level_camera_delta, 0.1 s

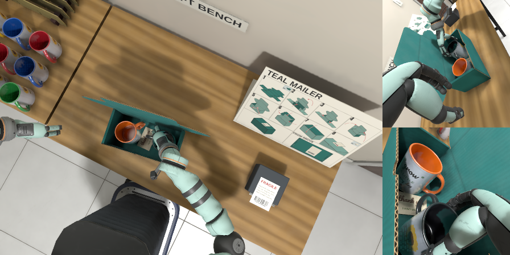R -116 996 56, 0 100 0, -47 0 88, 80, tips 12 -8 104, 18 84 105, 3 85 105. L -445 833 79, -1 99 14, -100 0 -5, 35, tips 12 -15 105, 17 -63 106, 4 -62 105. Base. Camera 1090, -1 99 11, 100 1 0

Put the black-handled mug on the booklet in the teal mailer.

R500459499500500500501t500496498i500506499m500505499 L500500500500500500499t500500499i500500500m500500500 B500500500
